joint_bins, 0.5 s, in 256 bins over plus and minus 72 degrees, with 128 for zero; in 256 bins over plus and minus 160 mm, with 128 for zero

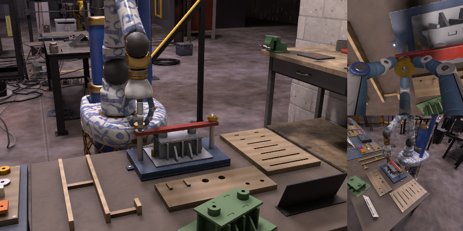R joints 4 5 4 126 -1 49 -49, 393 -2 977, 0 0 -100, 66 76 0, 29, tips 0 -24 146, 19 11 146, -20 11 146. Torso joints 520. Base. Camera 1465 -283 1388, -89 33 -33, 35 94 0

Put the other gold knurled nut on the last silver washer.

124 128 124 129 129 127 194 26 128 126 129 129 130 129 127 129 129 128 128 128 128
